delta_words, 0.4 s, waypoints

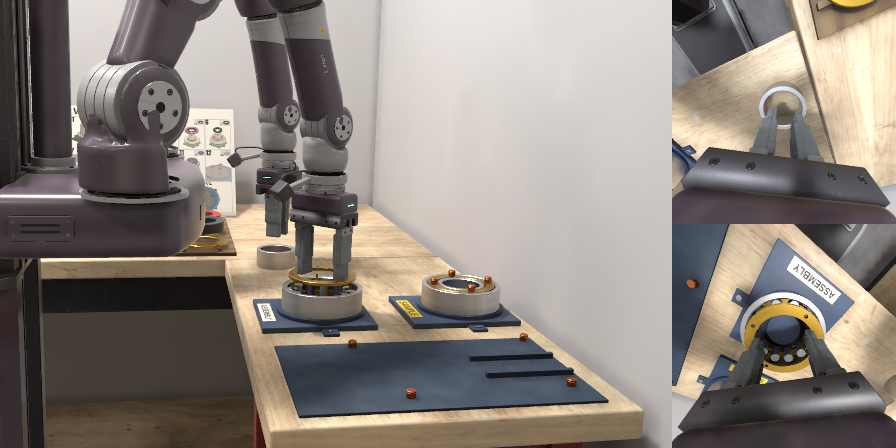R -10 313 1224, 0 100 1, -82 0 57, 58. L -104 318 1545, 0 100 0, 36 0 93, 22. Base. Camera 390, 1 19 98, 100 -4 0

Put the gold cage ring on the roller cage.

R right 0 open 10 L left 1 down 2 tipaway 0 B500500500
